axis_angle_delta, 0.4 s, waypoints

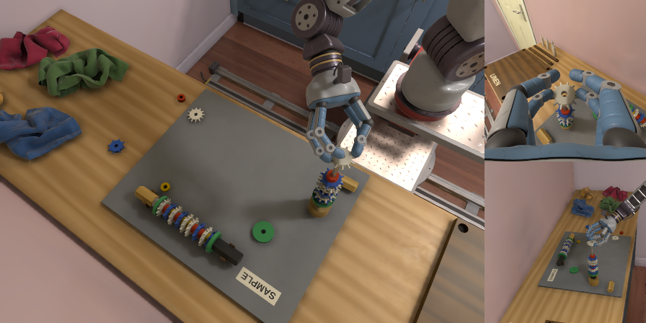R 724 -93 310, 64 65 -42, 71 -70 1, 13, tips 18 -15 144, 18 14 144, -18 25 147, -18 -28 146. Base. Camera 1074 -55 853, -37 -30 -88, -57 82 -4

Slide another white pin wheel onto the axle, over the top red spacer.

position: 0.0 0.1 -3.9; gripper: 1.3; thumb: 0.0 0.0 0.0; index: 0.0 0.0 0.0; middle: 0.0 -1.0 -0.3; ring: 0.0 1.0 -0.2
base: 0.0 0.0 0.0
